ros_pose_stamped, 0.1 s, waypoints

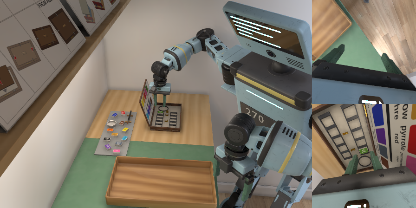R 216 -581 76, -2 -1 -100, 71 -70 -1, 37. L 470 168 243, 0 0 -100, 0 100 0, 110. Base. Camera 1054 619 949, -48 -71 -51, -83 56 1
right_pose: {position: {x: 0.2155, y: -0.5807, z: 0.0764}, orientation: {x: 0.922, y: 0.387, z: -0.010, w: 0.001}}
right_gripper: {position: 0.0367}
left_pose: {position: {x: 0.4695, y: 0.1678, z: 0.2434}, orientation: {x: 0.001, y: -1.000, z: 0.000, w: 0.000}}
left_gripper: {position: 0.1100}
base: {forward: 0.0000, left: 0.0000, turn_left: 0.000}

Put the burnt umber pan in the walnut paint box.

right_pose: {position: {x: 0.2433, y: -0.5752, z: 0.1464}, orientation: {x: 0.971, y: 0.240, z: -0.011, w: 0.001}}
left_pose: {position: {x: 0.4697, y: 0.1679, z: 0.2436}, orientation: {x: 0.001, y: -1.000, z: 0.000, w: 0.000}}
base: {forward: 0.0000, left: 0.0001, turn_left: 0.000}
